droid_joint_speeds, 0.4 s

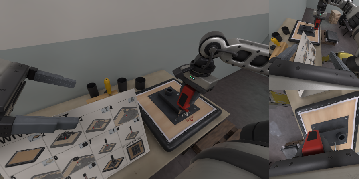R joints 110 99 -102 133 -87 98 -56, 272 -371 957, 0 0 -100, 100 1 0, 42. L joints 133 49 -118 129 -27 33 -47, 307 7 1107, -6 -81 -58, -100 7 0, 110. Torso joints 384. Base. Head -29 41. Camera 113 -39 1265, 66 -36 -66, -48 -88 0

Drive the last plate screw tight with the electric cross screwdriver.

[0.00, 0.00, 0.00, 0.00, -0.01, -0.01, 0.00, 0.71, 0.00, 0.00, 0.00, 0.00, 0.00, 0.00, 0.00, 0.00, 0.000, 0.000, 0.000, 0.000, 0.00, 0.00]
